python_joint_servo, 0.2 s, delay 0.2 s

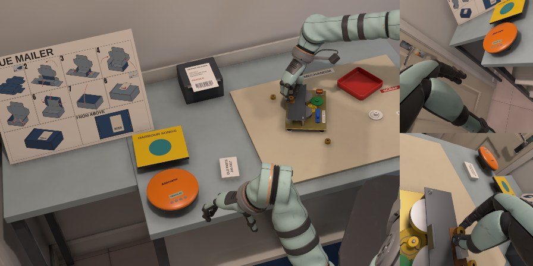R joints 20 71 -30 77 130 -69 -55, 426 -439 68, 0 0 -100, 49 87 0, 4, tips 13 27 104, 13 50 106, 6 37 54. L joints 19 -5 -19 131 43 -146 74, 391 103 194, 0 0 -100, -100 0 0, 81, tips 13 10 103, 18 -89 104, 3 -89 105. Torso joints 329. Base. Camera 83 775 1222, 33 -62 -71, -92 -40 -8
right.servo_j([0.345, 1.232, -0.516, 1.347, 2.277, -1.202, -0.955])
right.gripper.move(0.004)
right.move_thumb(0.013, 0.027, 0.104)
right.move_index(0.013, 0.050, 0.106)
right.move_middle(0.006, 0.037, 0.054)
left.servo_j([0.325, -0.093, -0.334, 2.289, 0.756, -2.554, 1.290])
left.gripper.move(0.081)
left.move_thumb(0.013, 0.010, 0.103)
left.move_index(0.018, -0.089, 0.104)
left.move_middle(0.003, -0.089, 0.105)
torso.move(0.329)
base.move(0.000, 0.000, 0.000)

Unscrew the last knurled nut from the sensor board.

right.servo_j([0.274, 1.283, -0.510, 1.450, 2.171, -0.995, -0.791])
right.gripper.move(0.005)
right.move_thumb(0.013, 0.026, 0.104)
right.move_index(0.013, 0.051, 0.106)
left.servo_j([0.324, -0.093, -0.335, 2.290, 0.756, -2.555, 1.291])
